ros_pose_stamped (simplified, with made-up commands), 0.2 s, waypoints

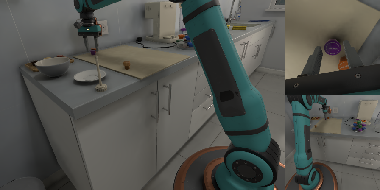R 903 -47 889, 0 0 -100, 86 50 0, 45. Camera 109 511 1085, 55 -69 -47, -79 -61 -3
pose: {position: {x: 0.9031, y: -0.0467, z: 0.8895}, orientation: {x: -0.498, y: -0.867, z: 0.001, w: 0.000}}
gripper: {position: 0.0445}

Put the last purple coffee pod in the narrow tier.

pose: {position: {x: 0.9027, y: -0.0465, z: 0.8891}, orientation: {x: -0.499, y: -0.867, z: 0.001, w: 0.000}}
gripper: {position: 0.0315}
